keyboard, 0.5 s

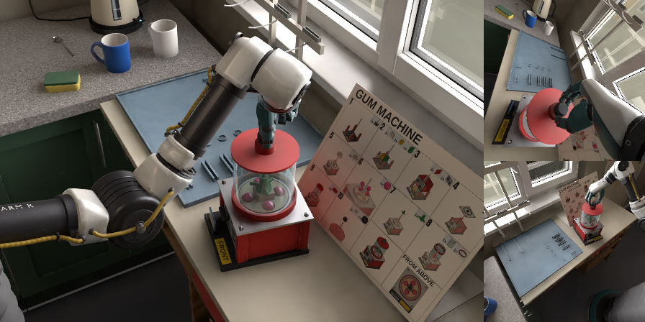R 49 690 857, -2 100 1, 4 -1 100, 28, tips 15 25 125, 24 68 125, 6 68 125, -10 40 66, -21 39 60. Base. Camera 969, 0 66 75, 100 0 0

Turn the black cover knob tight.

> x3 thumb 0 1 0 middle 0 -5 0
